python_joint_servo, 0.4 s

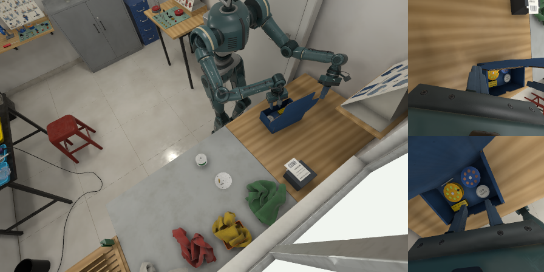R joints 59 18 -61 87 56 -97 86, 505 -54 151, 10 9 -99, -49 -86 -12, 40. L joints 56 5 -2 51 33 -93 -24, 655 171 180, 22 -46 -86, -50 -81 31, 0. Torso joints 470. Base. Camera 877 -792 1116, -45 25 -86, 63 77 -11
right.servo_j([1.023, 0.317, -1.073, 1.514, 0.985, -1.685, 1.508])
right.gripper.move(0.040)
left.servo_j([0.982, 0.092, -0.040, 0.885, 0.576, -1.628, -0.417])
left.gripper.move(0.000)
torso.move(0.470)
base.move(0.000, 0.000, 0.000)

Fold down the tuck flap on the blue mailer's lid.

right.servo_j([1.030, 0.312, -0.934, 1.491, 1.057, -1.718, 1.714])
right.gripper.move(0.030)
